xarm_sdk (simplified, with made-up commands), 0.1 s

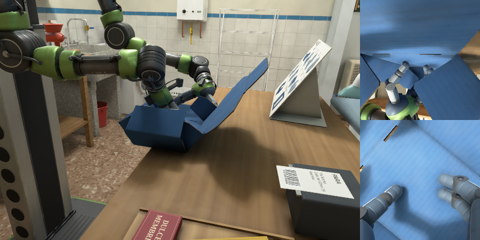R 508 -26 882, 37 25 -90, 67 -74 6, 50, tips 0 -34 146, 12 33 146, -12 33 146. L 540 74 889, -22 -80 -56, 96 -28 2, 126, tips 0 94 133, 12 -92 134, -12 -93 134. Base. Camera 715 -779 1206, -23 90 -37, 97 25 3
right.set_servo_cartesian([507.5, -26.3, 882.4, 175.9, -26.0, 43.8])
right.set_gripper_position(335)
right.move_thumb(0.0, -33.9, 145.5)
right.move_index(11.5, 33.2, 146.2)
right.move_middle(-11.5, 32.6, 146.2)
left.set_servo_cartesian([539.7, 74.4, 888.8, 177.7, 55.9, 71.6])
left.set_gripper_position(850)
left.move_thumb(0.0, 93.7, 132.8)
left.move_index(11.5, -92.2, 134.4)
left.move_middle(-11.5, -93.2, 134.4)
base.move(0.0, 0.0, 0.0)

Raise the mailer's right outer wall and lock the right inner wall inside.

right.set_servo_cartesian([506.5, -25.6, 869.5, 175.8, -25.3, 43.8])
right.set_gripper_position(338)
right.move_thumb(0.0, -33.8, 146.0)
right.move_index(11.5, 33.1, 146.1)
right.move_middle(-11.5, 33.0, 147.0)
left.set_servo_cartesian([525.9, 74.1, 895.7, 173.1, 57.6, 67.2])
left.move_thumb(0.0, 94.7, 132.8)
left.move_index(11.5, -92.8, 133.9)
left.move_middle(-11.5, -93.1, 134.5)
